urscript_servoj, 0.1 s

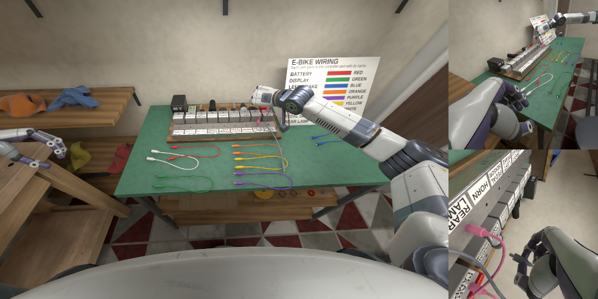R joints 64 48 -67 94 53 -30 -47, 714 -192 138, 84 -15 -53, 18 98 1, 0, tips 18 35 105, 19 56 107, 7 45 63, -11 43 55, -22 42 51. L joints 78 95 -81 83 146 -83 -49, 390 479 183, -25 -49 -84, -75 64 -15, 24, tips 15 -28 124, 21 -66 125, 4 -66 125, -12 -67 122, -27 -69 109. Torso joints 675. Base. Camera 125 -4 540, 61 -3 -79, -5 -100 0
servoj([1.1153, 0.8422, -1.1727, 1.6446, 0.9321, -0.5254, -0.8216]) # right
rq_move(254) # right
set_thumb([0.018, 0.035, 0.105]) # right
set_index([0.019, 0.056, 0.107]) # right
set_middle([0.007, 0.045, 0.063]) # right
set_ring([-0.011, 0.043, 0.055]) # right
set_little([-0.022, 0.042, 0.051]) # right
servoj([1.3539, 1.6585, -1.4163, 1.4540, 2.5549, -1.4461, -0.8555]) # left
rq_move(192) # left
set_thumb([0.015, -0.028, 0.124]) # left
set_index([0.021, -0.066, 0.125]) # left
set_middle([0.004, -0.066, 0.125]) # left
set_ring([-0.012, -0.067, 0.122]) # left
set_little([-0.027, -0.069, 0.109]) # left
set_torso([0.675])
set_base([0.000, 0.000, 0.0000])

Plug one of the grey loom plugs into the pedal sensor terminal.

servoj([1.1343, 0.7836, -1.2657, 1.4626, 1.1103, -0.3742, -1.0598]) # right
rq_move(255) # right
set_thumb([0.021, 0.052, 0.096]) # right
set_index([0.022, 0.041, 0.096]) # right
set_ring([-0.010, 0.043, 0.056]) # right
servoj([1.3538, 1.6599, -1.4168, 1.4547, 2.5564, -1.4461, -0.8565]) # left
rq_move(193) # left
set_base([0.000, 0.000, -0.0004])
